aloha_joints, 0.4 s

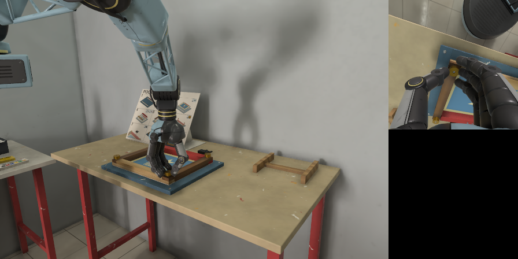R joints 66 84 58 122 78 -60 112, 537 -121 67, -2 2 -100, -58 82 2, 20, tips 0 -21 175, 30 15 177, 0 22 179, -30 15 177. Torso joints 776. Camera 168 -948 433, 48 84 -25, 86 -50 -2
[1.145, 1.470, 1.010, 2.132, 1.368, -1.040, 1.960, 0.13, 0.000, -0.021, 0.175, 0.030, 0.015, 0.177, 0.000, 0.022, 0.179, -0.030, 0.015, 0.177, 0.776]

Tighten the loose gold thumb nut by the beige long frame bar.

[1.184, 1.532, 1.051, 2.138, 1.325, -1.106, 2.646, 0.03, 0.000, -0.017, 0.175, 0.030, 0.014, 0.177, 0.000, 0.015, 0.177, -0.030, 0.014, 0.177, 0.777]
